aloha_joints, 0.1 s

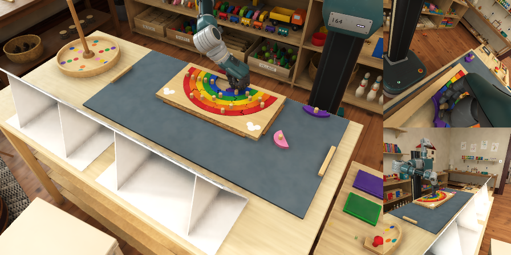R joints 90 75 -104 108 123 -72 -86, 385 -249 44, -2 -2 -100, -33 94 -1, 7, tips 15 34 125, 24 56 126, 6 56 125, -10 40 63, -22 39 57. Torso joints 582. Base. Camera 1189 148 780, -54 -42 -73, -56 83 -6
[1.571, 1.312, -1.819, 1.884, 2.142, -1.260, -1.502, 0.08, 0.015, 0.034, 0.125, 0.024, 0.056, 0.126, 0.006, 0.056, 0.125, -0.010, 0.040, 0.063, -0.022, 0.039, 0.057, 0.582, 0.000, 0.000, 0.000]

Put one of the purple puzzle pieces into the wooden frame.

[1.578, 1.315, -1.811, 1.889, 2.144, -1.271, -1.492, 0.13, 0.015, 0.031, 0.125, 0.024, 0.058, 0.126, 0.006, 0.059, 0.125, -0.010, 0.040, 0.063, -0.021, 0.039, 0.057, 0.582, 0.000, 0.000, 0.000]
